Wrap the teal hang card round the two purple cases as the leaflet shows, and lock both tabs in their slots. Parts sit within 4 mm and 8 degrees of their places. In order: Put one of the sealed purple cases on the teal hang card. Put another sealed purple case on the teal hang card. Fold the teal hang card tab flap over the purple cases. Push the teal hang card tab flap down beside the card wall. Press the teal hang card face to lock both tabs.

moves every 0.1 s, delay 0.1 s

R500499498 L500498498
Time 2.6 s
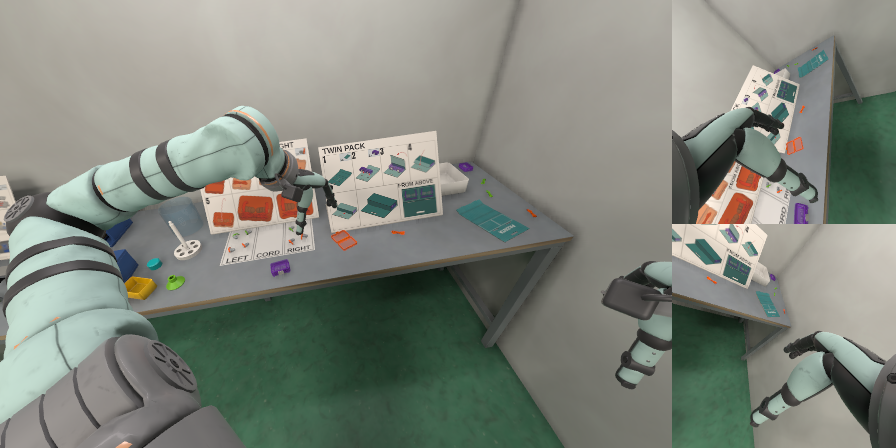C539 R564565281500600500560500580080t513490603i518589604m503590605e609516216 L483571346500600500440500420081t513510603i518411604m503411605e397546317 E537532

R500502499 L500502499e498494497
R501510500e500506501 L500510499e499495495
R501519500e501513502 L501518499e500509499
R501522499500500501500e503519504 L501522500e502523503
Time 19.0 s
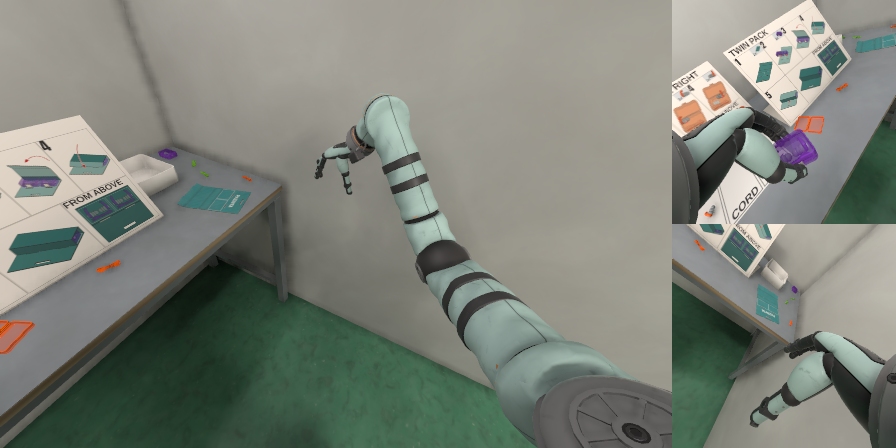C542 R504581379501600499424501565080t513490603i518589604m503590605e556583317 L362592263523595523570500429038t514488605i518438605m504437605e380579168 E475531

B546481545
Lt499491499 B551479549
B556477552
B560476556
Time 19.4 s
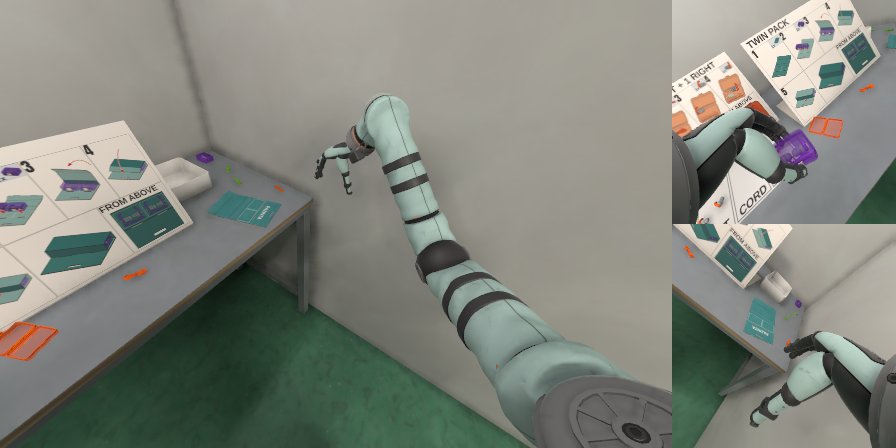C542 R504581379501600499424501565080t513490603i518589604m503590605e557583316 L362592263523595523570500429038t513488605i518438605m504437605e380579168 E475531

B562476558
B563475560
B565474561
B566474562
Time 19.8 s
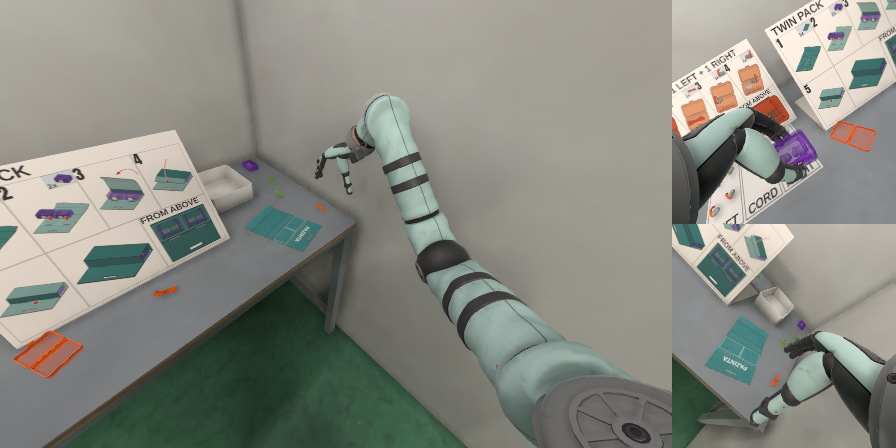C542 R504581379501600498424501565080t513490603i518589604m503590605e557583315 L362592263523595523570500429038t513488605i518438605m504437605e379579167 E475531

B565474562
B564474561
B562475559
B560476556
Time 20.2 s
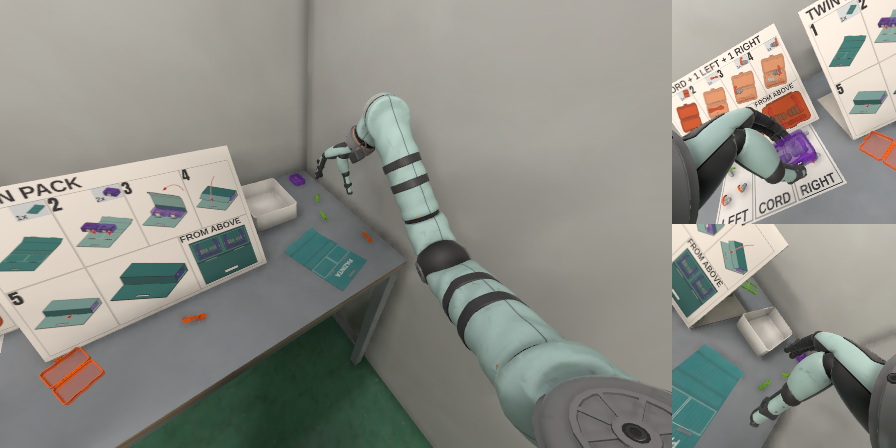C542 R504581379500600498424501565080t513490603i518589604m503590605e557583315 L362592263523595523570500429038t513488605i518438605m504437605e379579167 E475531

B557477554
B553479551
B549480546
B544482541
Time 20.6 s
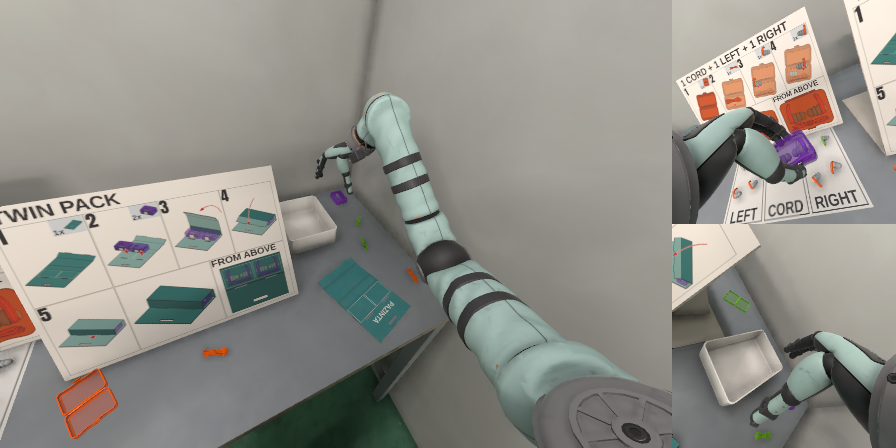C542 R504581378501600498424501565080t513490603i518589604m503590605e557583315 L362592263523595523570500429038t513488605i518438605m504437605e380579166 E475531

B538484536
Lt502491499 B532486531
B526489525
B519492519
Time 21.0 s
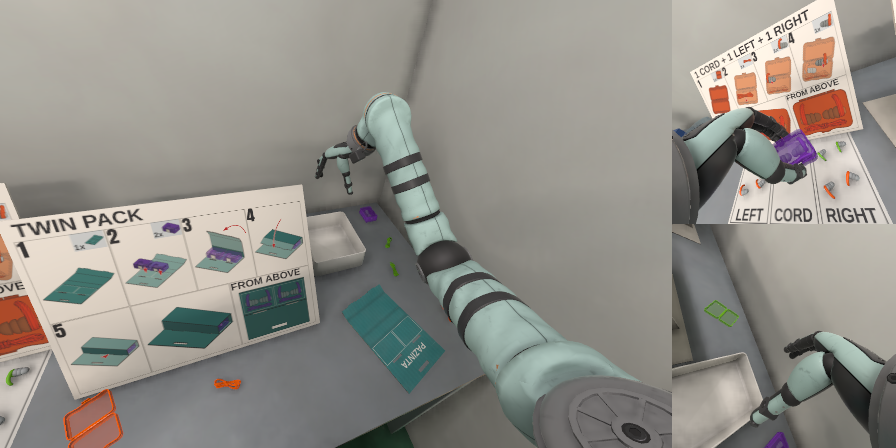C542 R504581378501600498424502565080t513490603i518589604m503590605e555583319 L363592262523595523570500429038t513488605i518438605m504437605e381579167 E475531

B512494512
B506497506
hold
hold
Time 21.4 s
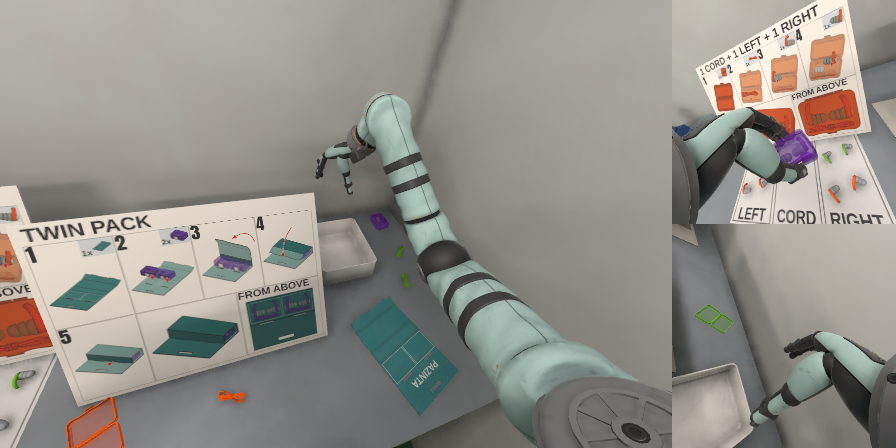C542 R504581378501600498424501565080t513490603i518589604m503590605e555583319 L363592262523595523570500429038t514488605i518437605m504437605e381579167 E475531

hold
Lt500491499
hold
hold
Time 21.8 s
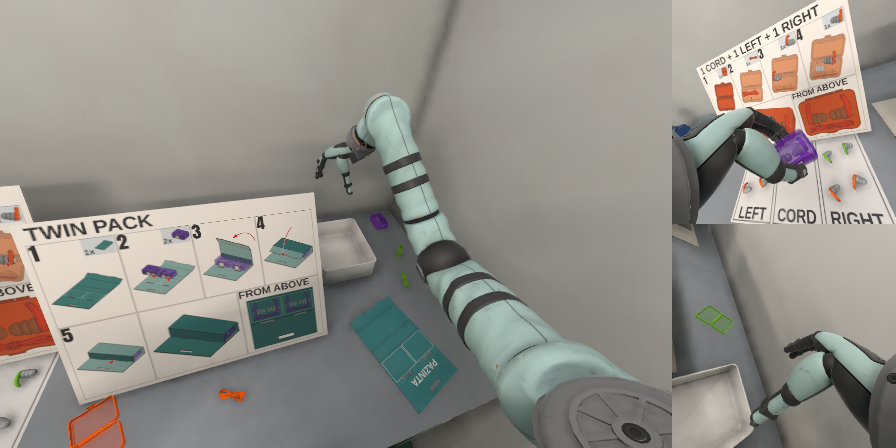C542 R504581379501600499424501565080t513490603i518589604m503590605e555583320 L362592263523595523570500429038t514488605i518437605m504437605e381579168 E475531

hold
R506501501501502500500t500501500i500499500m500499500
R512504503501505499500t500505501i500495501m500495500
R519508507502508498500t500504501i500494501
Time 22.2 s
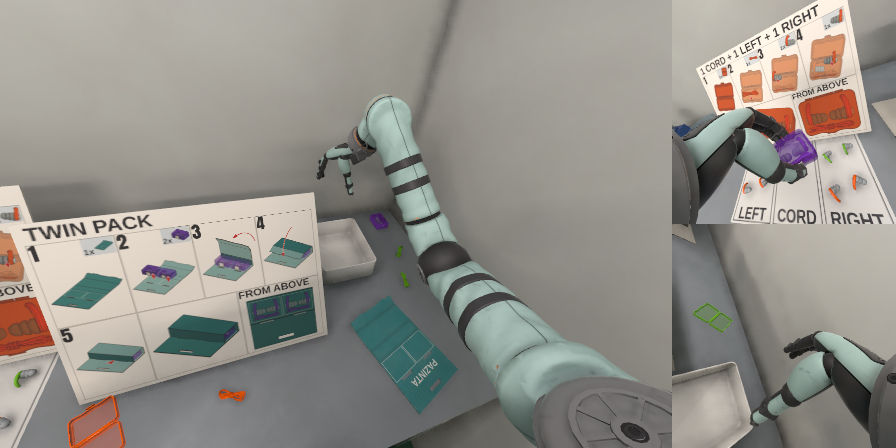C542 R506582380501600499425501566080t513490603i518588605m503589605e556583320 L362592263523595523570500429038t514488605i518437605m504437605e381579168 E475531

R527512510503511497500t500506501i500495501m500495500
R535515514504515496500t500503501i500499500m500499500
R541518517505517496500t500511501i500494501m500497500
R542521517505517495500t500501500i500499500
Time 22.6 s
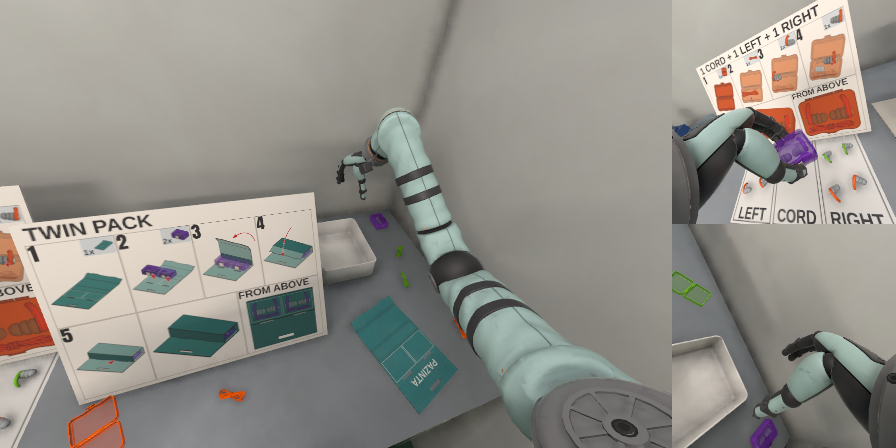C542 R519588385506600503439501580074t513496605i518583605m503584605e562587317 L362592263523595523570500429038t514488605i518437605m504437605e381579168 E475531

R541523517504517495500t500506501i500496501m500497500
R538524515503515495500t500496499i500502499m500499500
R534524513503513495500t500497499
R526522510502509497500
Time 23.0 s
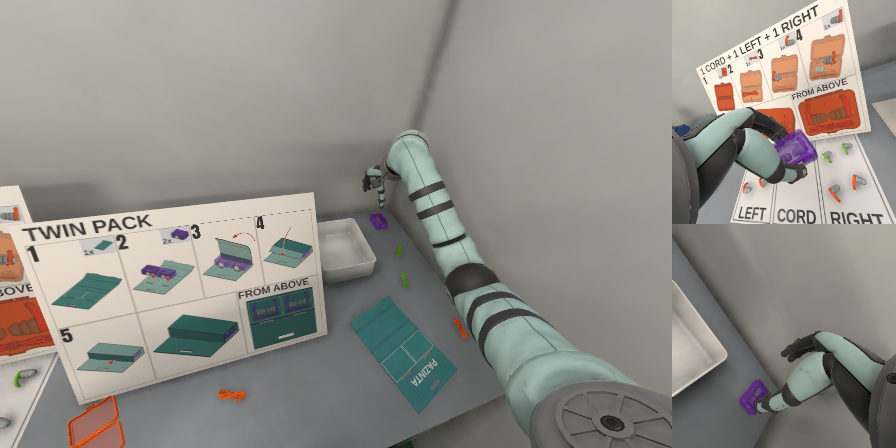C542 R536599393514599506460500592068t513500605i518580606m503582605e570591314 L362592263523595523570500429038t514488605i518437605m504437605e381579168 E475531

R519517507501506498500i500501500 Lt499491499
R513512505501504498500
R508507502501502499500
R504503500
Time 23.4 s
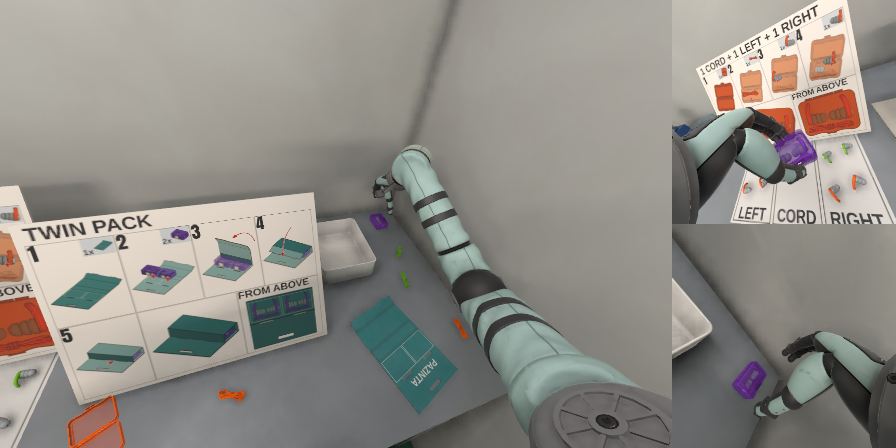C542 R543606396518598506468500595072t513497604i518582605m503582605e573593311 L362592263523595523570500429038t513488605i518437605m504437605e381579168 E475531

hold
hold
hold
R501503502499500501500
R502510504499500503500
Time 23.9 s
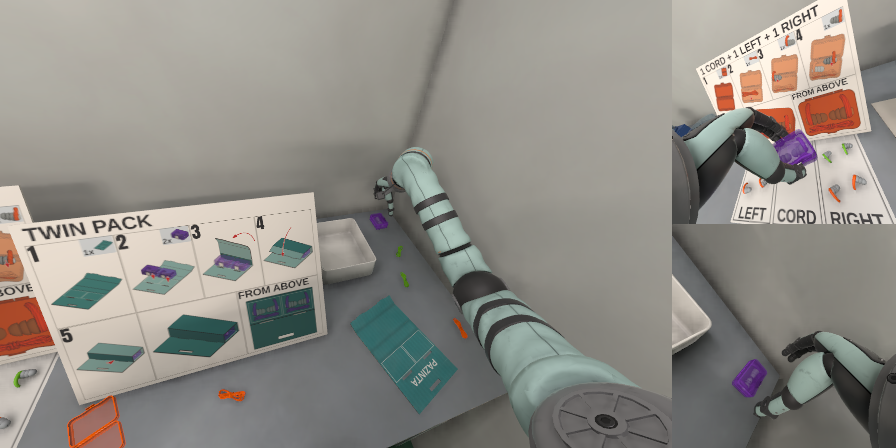C542 R544607396518598506469500595072t513497604i518582605m503582605e574593311 L362592263523595523570500429038t512488605i518437605m504437605e381579168 E475531

R503518507499500505500
R504525509498500507500
R503528508498499506500
R502527506499499504500
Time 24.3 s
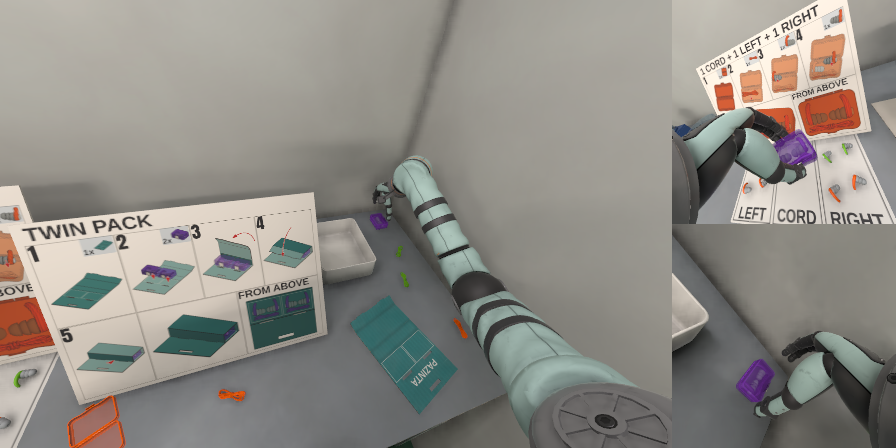C542 R545615399511599503469500595072t513497604i518582605m503582605e573594311 L362592263523595523570500429038t512488605i518437605m504437605e381579168 E475531

R502523503499500503500 Lt502491499
R501518500500500501500
R501511499
R501505499
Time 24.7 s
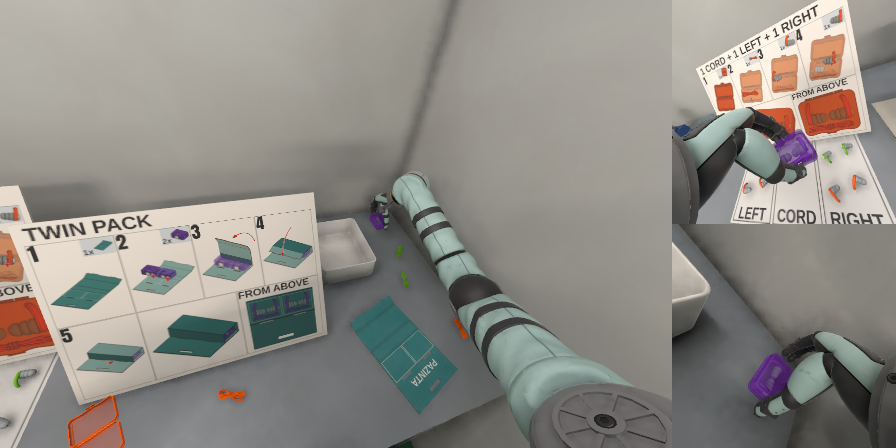C542 R545626401507600502468501595072t513497604i518582605m503582605e572596310 L362592263523595523570500429038t513488605i518437605m504437605e381579168 E475531

hold
hold
hold
Rt500506500i500495500m500495500
hold
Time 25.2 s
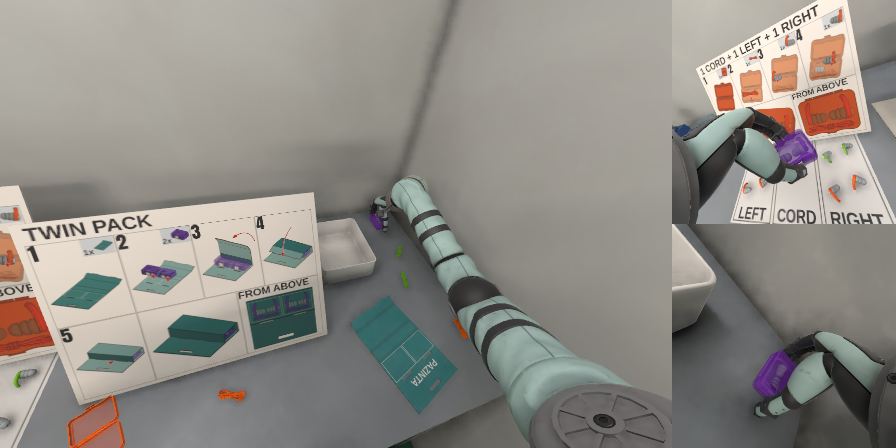C542 R545628401507600502468500595072t513497604i518581605m503581605e572596310 L362592263523595523570500429038t514488605i518437605m504437605e381579168 E475531

Rt500506500i500495500m500495500
Rt500505500i500495500m500495500
Rt500505500i500495500m500495500
Rt500505500i500495500m500495500 Lt500491499
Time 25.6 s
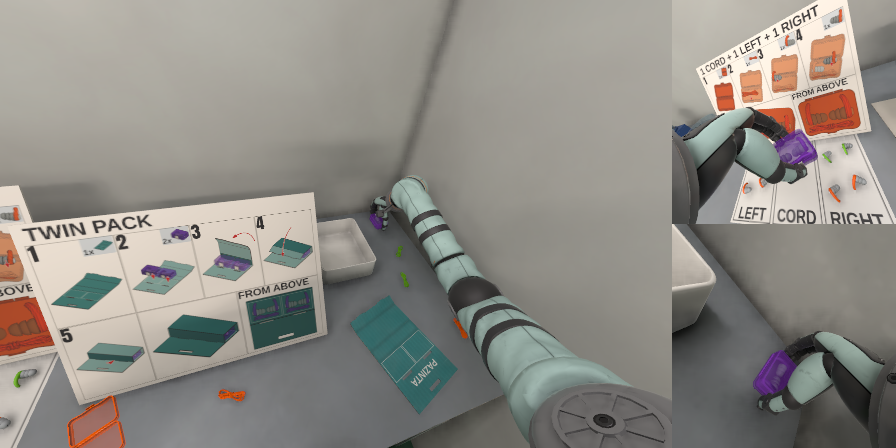C542 R545628401507600502468500595057t513505604i518574605m504575605e572596310 L362592263523595523570500429038t514488605i518437605m504437605e381579168 E475531

Rt499500500i500495500m500495500
Rt500503500i500499500m500499500
Rt500508500i500497500m500499500
Rt501514500i500495500m500499500
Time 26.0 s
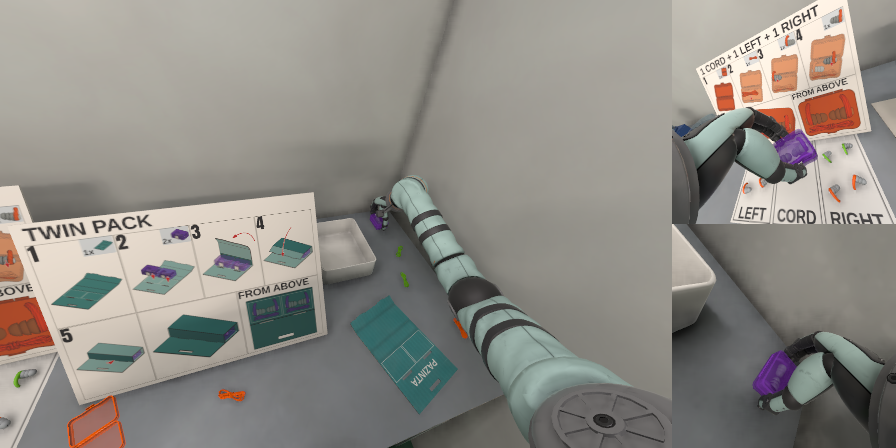C542 R545628401507600502468500595054t513505604i518572605m504572605e572596310 L362592263523595523570500429038t513488605i518437605m504437605e381579168 E475531

R500498499i500494500m500497500
R500495499i500493499m500495499
R501489498i500492500
R501481497
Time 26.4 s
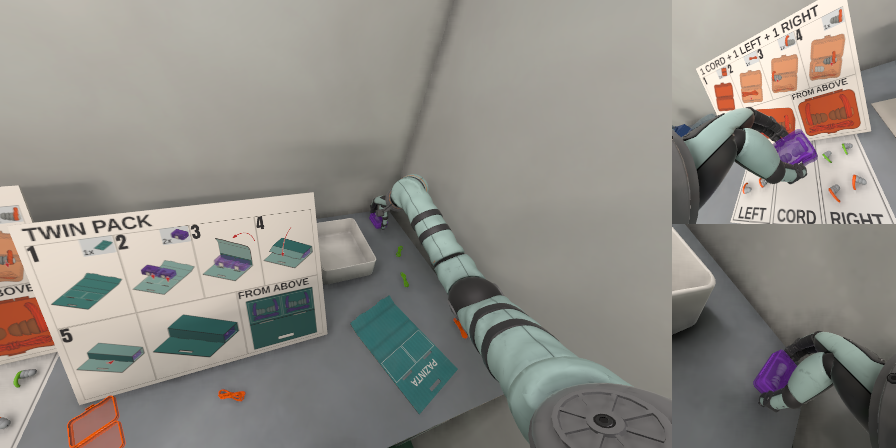C542 R545627401507600502468500595052t513507605i518572605m504573605e572596310 L362592263523595523570500429038t513488605i518437605m504437605e381579168 E475531

R500473495
R497466494
R491463491500498500500
R483462489500497500500e491494507
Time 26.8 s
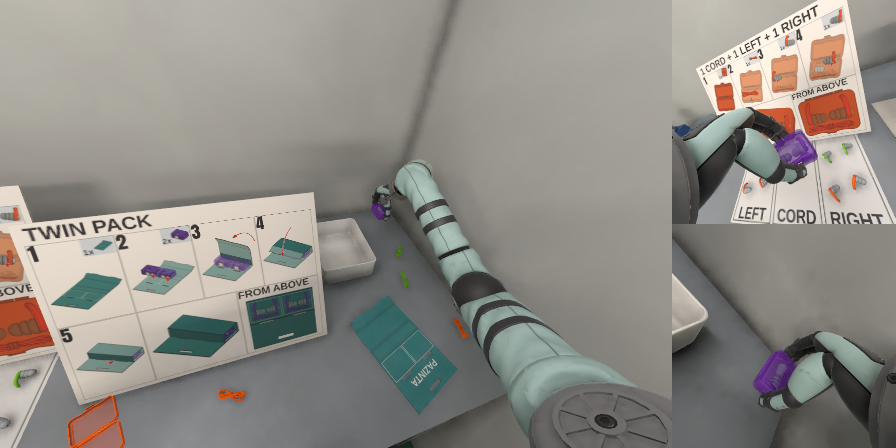C542 R544615399507600502467500595052t513507605i518572605m504572605e573594311 L362592263523595523570500429038t513488605i518437605m504437605e381579168 E475531

R474464487499496500500
R465468484499494501500
R459471483500493501500
R456472482500493500500
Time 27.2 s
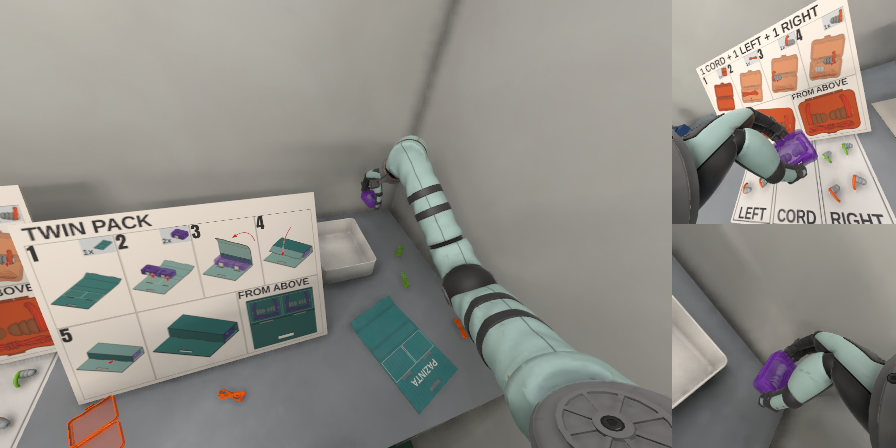C542 R531600393506600503460500592052t513507605i518572606m504572605e569592313 L362592263523595523570500429038t513488605i518437605m504437605e381579168 E475531

R455472482499492500500
R455472482499492501500
R455473482500492501500
R456472482500492500500
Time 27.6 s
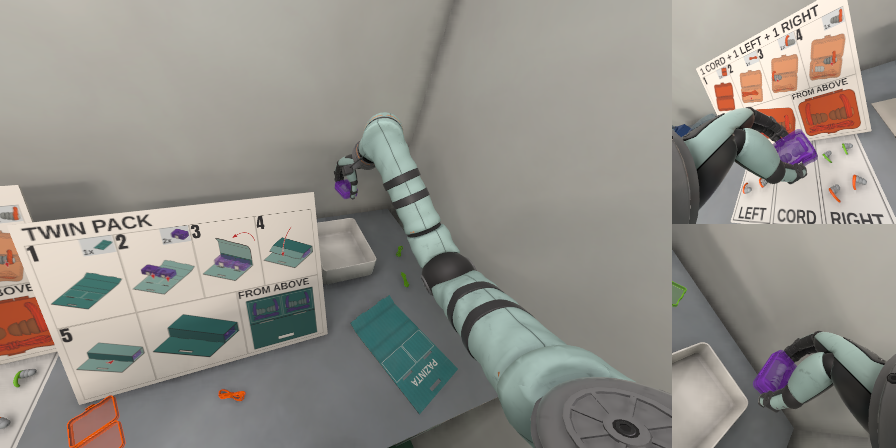C542 R511588386506600503450500587052t513507605i518572606m504572605e558588317 L362592263523595523570500429038t513488605i518437605m504437605e381579168 E475531

R460474483500493500500
R466478485500494501500
R474483489500495501500
R483488493
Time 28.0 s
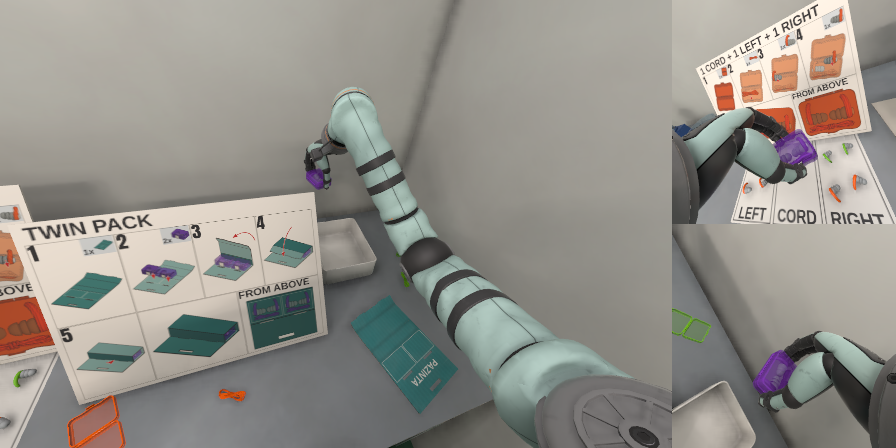C542 R494578379506600504441500581052t513507605i518572606m504572605e547582320 L362592263523595523570500429038t513488605i518437605m504437605e381579168 E475531

R491493495500498500500
R498496497
R501498499500500501500
hold
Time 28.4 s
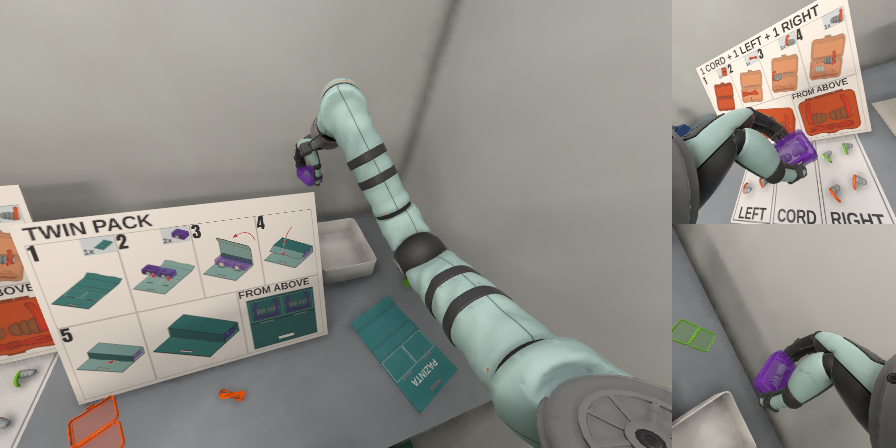C542 R490576378506600505439500580052t513507605i518572606m504572605e544580321 L362592263523595523570500429038t513488605i518437605m504437605e381579168 E475531

hold
hold
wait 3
B497501496
B487502485
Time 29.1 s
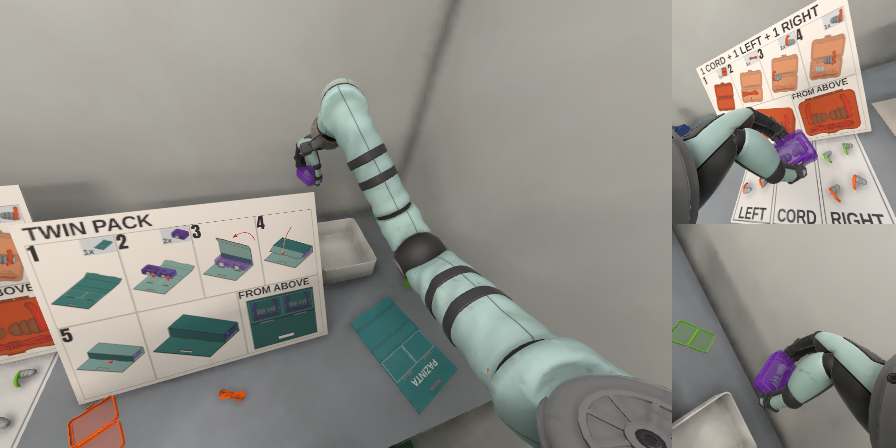C542 R490576378505600504440500580052t513507605i518572606m504572605e544580320 L362592263523595523570500429038t513488605i518437605m504437605e381579168 E475531

R503497498500500500500 B473505470
B461508456
B451511445
B445513438
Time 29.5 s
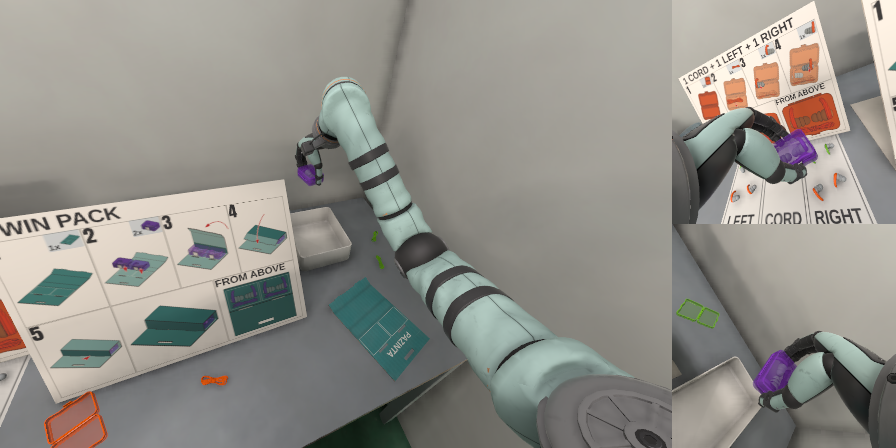C542 R490576377505600504440500580052t513507605i518572606m504572605e541579322 L363592262523595523570500429038t513488605i518437605m504437605e381579166 E475531

B443513434
B444512436
B449511443
B458509453
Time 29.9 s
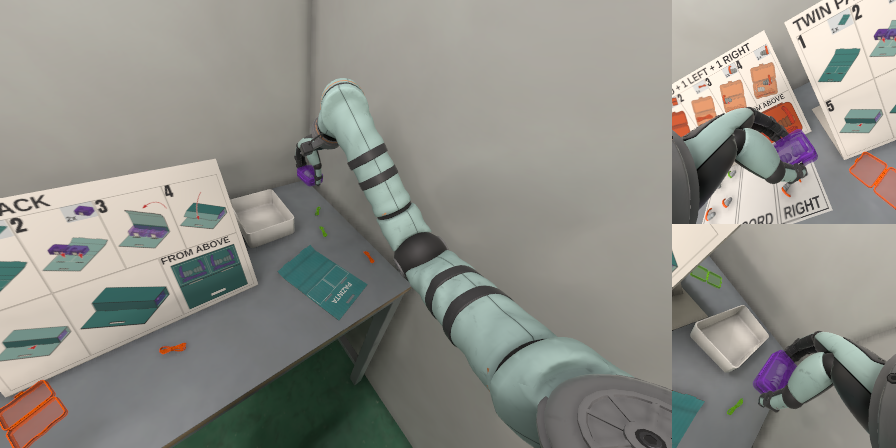C542 R490576378505600504440500580052t513507605i518572606m504572605e540580325 L362592263523595523570500429038t513488605i518437605m504437605e380579168 E475531

B470507465
B484504481
hold
hold
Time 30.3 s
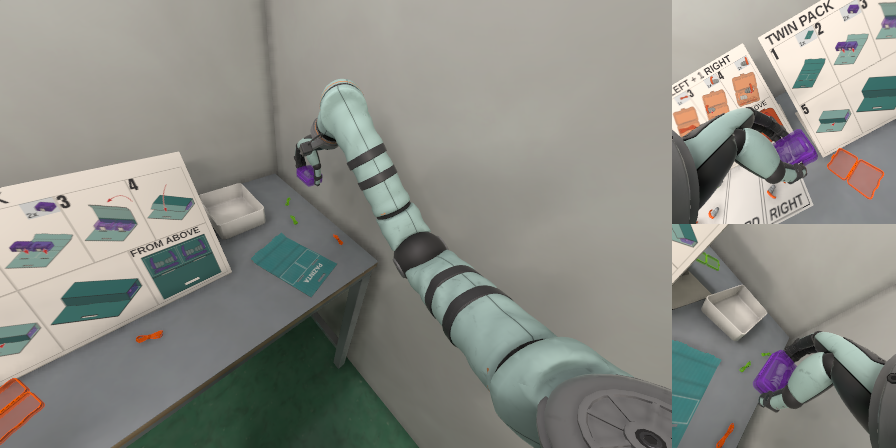C541 R489576379505600505440499580052t513507605i518572606m504572605e543580323 L362592264523595523570500429038t513488605i518437605m504437605e380579170 E475531

hold
hold
hold
hold
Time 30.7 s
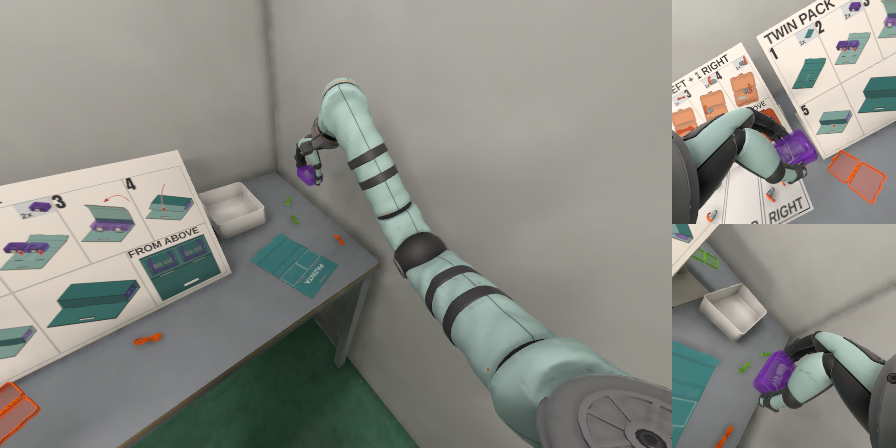C542 R490576378505600504440500580052t513507605i518572606m504572605e544579320 L363592263523595523570500429038t513488605i518437605m504437605e381579167 E475531

hold
hold
hold
hold
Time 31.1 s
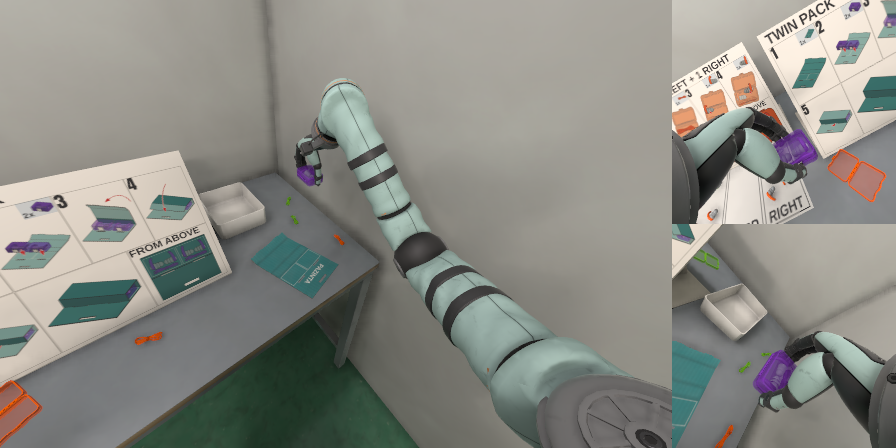C542 R490576378505600504440500580052t513507605i518572606m504572605e544579320 L362592263523595523570500429038t513488605i518437605m504437605e381579168 E475531

R502500497500503500500 L507499502t499491499m499502500
R502504495500507500500 L514501508500499500500
R502508494500511500500 L523502515
R501512492500515500500 L531504520500498500500
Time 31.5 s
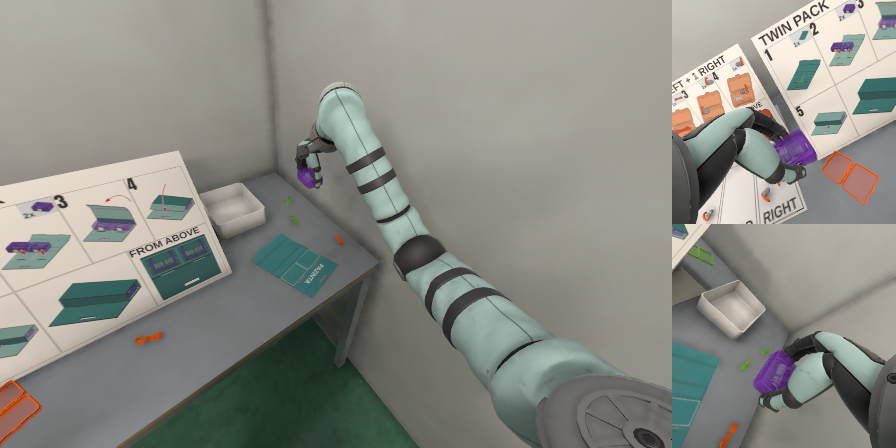C542 R490578377506600504446500584052t513507605i518572606m504572605e544581320 L366593266523595523571500429038t512488605i518437605m503436605e380578169 E475531

R502516489500521500500 L540505526500497500500t501490499i500506499m500503500e489495524
R502519487500525500500 L548507532t502489498i500507498m501504499e487496536
R502520486500526500500 L551508534501498500500t502488498e489501546
R501520486500526500500 L551507534501497500500e493510554
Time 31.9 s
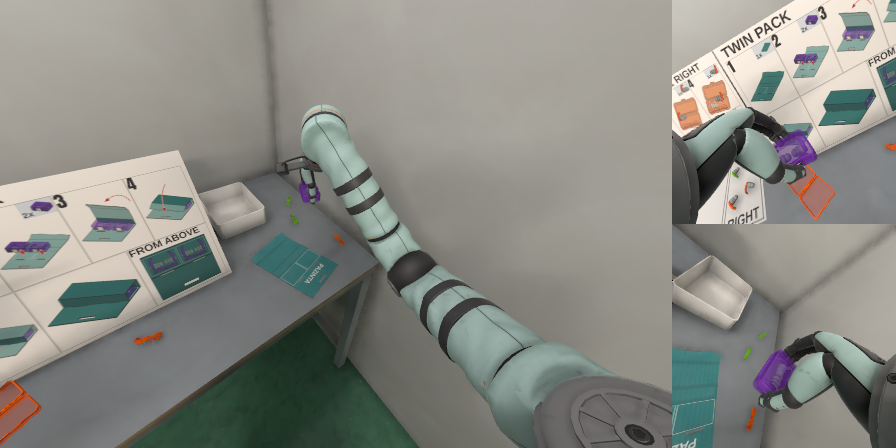C542 R490585373506600502471500596052t513507605i518572606m504572605e542587317 L382596276522595523573500431038t512487604i518437605m503436605e376575179 E475531

R502521485500527499500 L553507534501497499500e499517562
R502521485500527499500 L553508535501497499500t501489499e506521566
R501523486500525500500 L552507535500497500500e513522567
R501526486500523500500 L550506533500498500500
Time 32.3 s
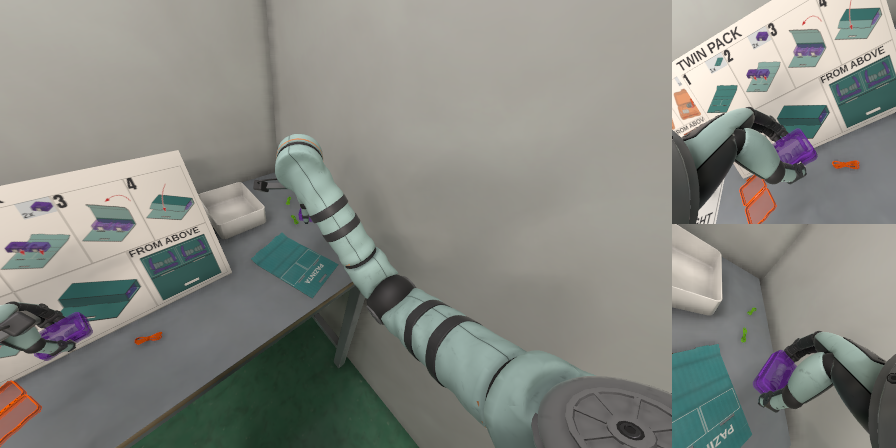C542 R491594366507600500512500599052t513507605i518572606m504572605e533596309 L404601292521595525576500435038t513487604i518437605m504437605e375581205 E475531

R502528487500520499500 L545505528501498500500
R502530488500517499500 L537505522
R501527490500513499500 L526503516500499500500
R501523492500509500500 L516501510
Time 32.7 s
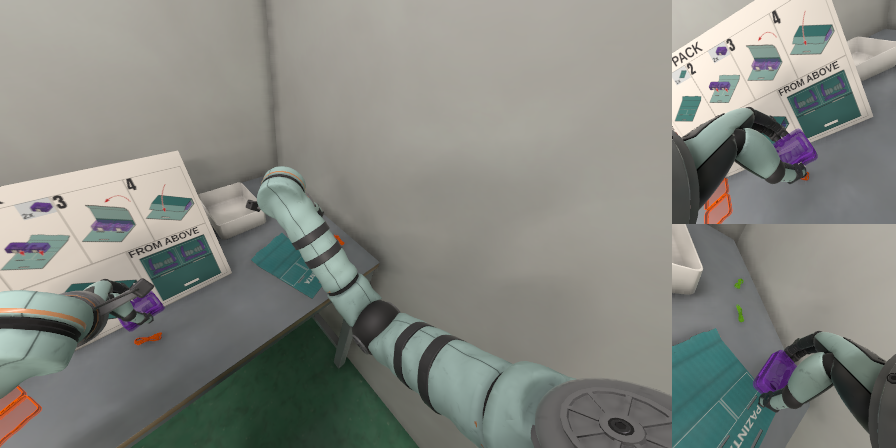C542 R491609360506600497544500590052t513507605i518572606m504572605e526604299 L424604305519595525579500438038t513487605i518438605m504437605e384588228 E475531

R501517494500506500500 L508499504
R501510496500503500500 Lt501490499
R501504497 L501498499501500499500t501492499i500505499m500502499
hold
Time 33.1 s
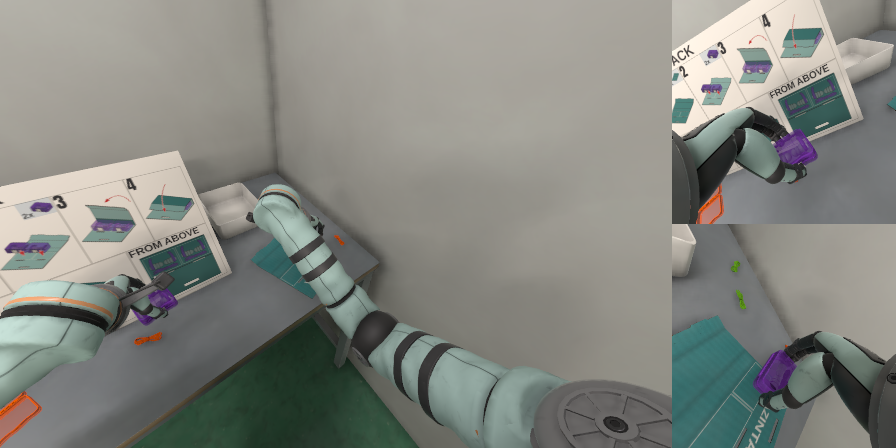C542 R491616359506600497551499586052t513507605i518572606m504572605e526607296 L427605307520595525579500438038t513488605i518438605m504437605e386589233 E475531

hold
hold
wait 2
R500498499500501500500 L500499498
hold
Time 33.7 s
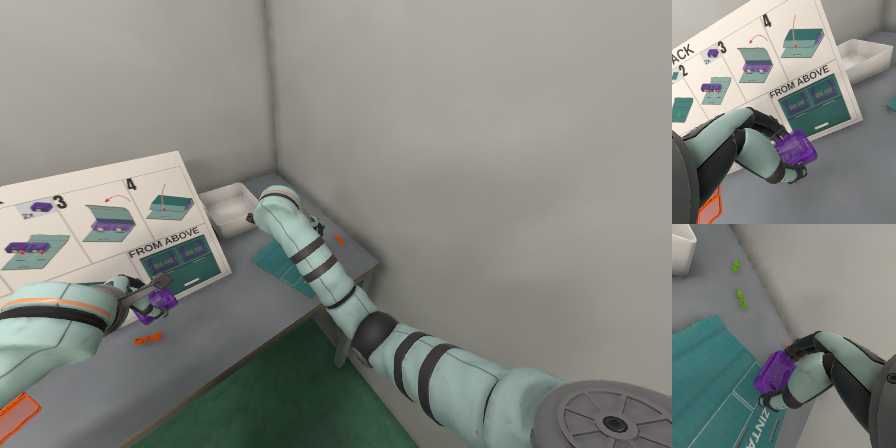C542 R491616359506600497551500586052t513507605i518572606m504572605e527607296 L427605307520594526579500438038t513488605i518437605m504436605e386589233 E475531

hold
hold
R501503499
R501509499e509501505
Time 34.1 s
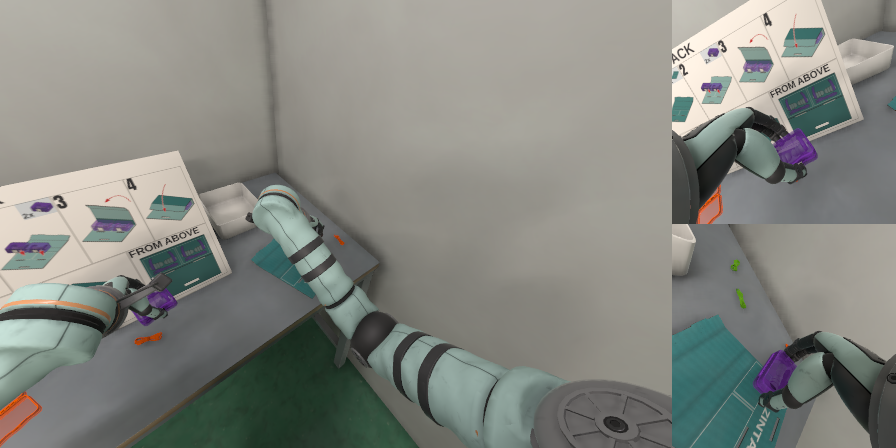C542 R491616359506600497552500585052t513507605i518572606m504572605e526607296 L427605307520594526579500438038t513488605i518437605m504436605e386589232 E475531

R502515499499499500500
R502518500
R501517500
R501513499
